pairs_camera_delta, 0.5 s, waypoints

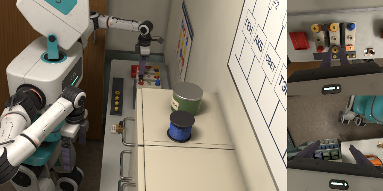R -247 211 1316, -9 80 59, 23 -56 80, 128. L -11 -136 1997, -9 80 59, 12 59 -80, 27. Base. Camera 1253, 9 -80 -59

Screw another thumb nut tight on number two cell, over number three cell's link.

R: position x=+0 y=+0 z=+0 | L: grip=+15 | base forward=+0 left=+0 turn_left=+0.0
